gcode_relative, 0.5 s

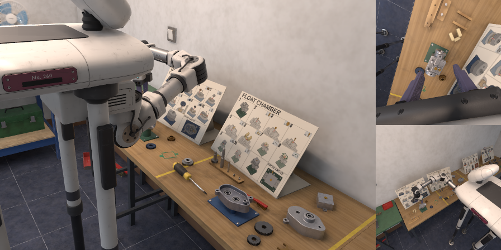R 561 430 201, 3 -2 -100, 78 62 1, 62. Base. Camera -163 -848 753, 56 71 -43, 80 -60 6

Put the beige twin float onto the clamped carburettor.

G91 G1 X8.3 Y18.5 Z-1.5 A1.5 B-1.7 C-37.6 S61.6
